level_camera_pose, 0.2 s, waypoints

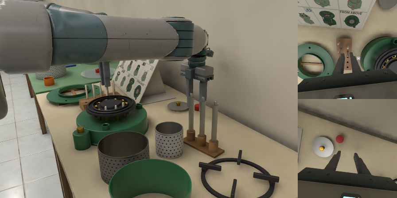R 165 429 989, 0 100 -1, 59 0 -81, 54. L -205 365 1136, 0 100 0, 59 0 -81, 22. Base. Camera 1274, -2 37 93, 100 5 0
R541607497500600499559500419054 L449591534500600500559500419022 B500500500

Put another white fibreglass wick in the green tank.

R541607497500600500559500419054 L449591534500600499560499420000
